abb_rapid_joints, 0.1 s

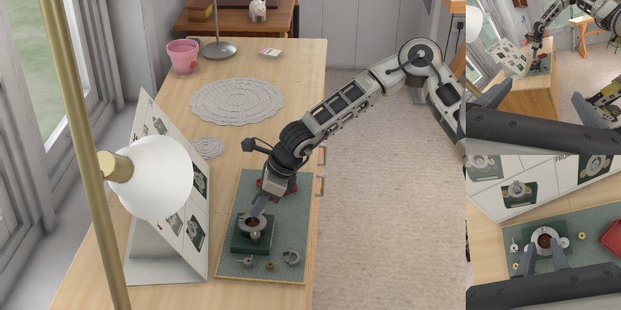R joints -36 134 19 100 -76 41 42, 528 -354 107, 44 -5 -90, -11 -99 0, 26. L joints 42 48 -6 99 -56 88 -71, 425 202 253, 5 -96 -27, -90 7 -44, 110. Torso joints 217. Base. Camera 487 714 1015, 7 -81 -58, -100 -4 -5
T_ROB_R: MoveAbsJ [-36.0,133.8,19.5,100.0,-75.9,41.5,41.8], vmax, fine, tool0;
T_ROB_R: g_MoveTo 26.5;
T_ROB_L: MoveAbsJ [42.2,47.6,-5.6,99.3,-56.3,88.4,-70.7], vmax, fine, tool0;
T_ROB_L: g_MoveTo 110.0;
Set_torso [216.8];
Set_base [0.0,0.0,0.0];

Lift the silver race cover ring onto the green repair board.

T_ROB_R: MoveAbsJ [-37.9,134.3,20.5,97.9,-74.9,41.5,40.5], vmax, fine, tool0;
T_ROB_L: MoveAbsJ [42.3,47.6,-5.6,99.2,-56.3,88.4,-70.7], vmax, fine, tool0;
Set_base [-0.1,0.0,0.0];
